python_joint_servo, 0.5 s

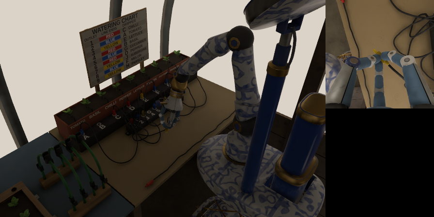R joints 18 11 23 130 28 43 28, 383 122 119, -3 39 -92, 72 -63 -29, 4, tips 0 -6 143, 12 4 145, -10 4 145. Torso joints 490. Base. Camera -322 887 1037, 55 -57 -62, -73 -68 -1
arm.servo_j([0.306, 0.192, 0.407, 2.265, 0.490, 0.755, 0.482])
arm.gripper.move(0.004)
arm.move_thumb(0.000, -0.006, 0.143)
arm.move_index(0.012, 0.004, 0.145)
arm.move_middle(-0.010, 0.004, 0.145)
torso.move(0.490)
base.move(0.000, 0.000, 0.000)

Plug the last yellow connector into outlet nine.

arm.servo_j([0.408, 0.033, 0.313, 2.330, 0.384, 0.440, 0.191])
arm.gripper.move(0.000)
arm.move_thumb(0.000, 0.001, 0.140)
arm.move_index(-0.004, -0.002, 0.136)
arm.move_middle(0.006, -0.003, 0.135)
